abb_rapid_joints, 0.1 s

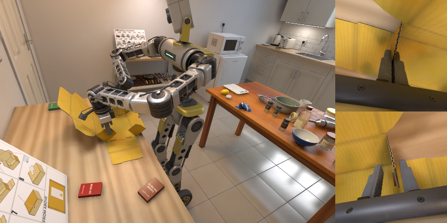R joints 68 34 -101 117 22 -83 97, 451 -107 906, 64 -6 -76, -5 -100 4, 30. L joints 74 24 -87 78 82 -90 53, 470 112 912, -15 4 -99, -2 -100 -4, 2. Torso joints 482. Base. Camera 578 805 1466, -44 -73 -53, -88 47 10
T_ROB_R: MoveAbsJ [67.7,34.1,-101.1,116.7,21.9,-82.9,96.5], vmax, fine, tool0;
T_ROB_R: g_MoveTo 30.1;
T_ROB_L: MoveAbsJ [73.6,23.9,-87.3,78.1,81.6,-90.0,53.3], vmax, fine, tool0;
T_ROB_L: g_MoveTo 2.1;
Set_torso [481.8];
Set_base [0.0,0.0,0.0];

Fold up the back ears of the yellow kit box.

T_ROB_R: MoveAbsJ [69.2,34.8,-100.0,122.1,24.1,-87.6,95.8], vmax, fine, tool0;
T_ROB_R: g_MoveTo 70.1;
T_ROB_L: MoveAbsJ [73.7,23.9,-87.6,78.5,80.9,-89.9,53.6], vmax, fine, tool0;
T_ROB_L: g_MoveTo 0.1;
